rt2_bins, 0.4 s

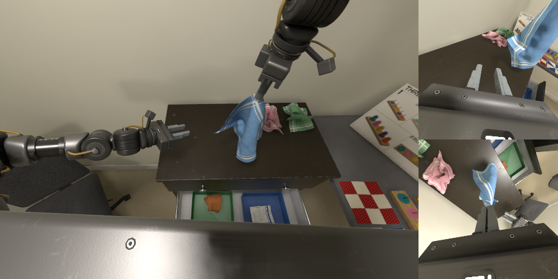R 465 -121 754, 6 14 -99, -92 38 0, 2. L 494 119 535, 52 -77 -38, -81 -58 5, 29. Base. Camera 120 3 1051, 54 2 -84, 4 -100 0

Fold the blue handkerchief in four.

0 126 128 131 128 128 108 254 123 107 130 116 78 120 189 128 128 128
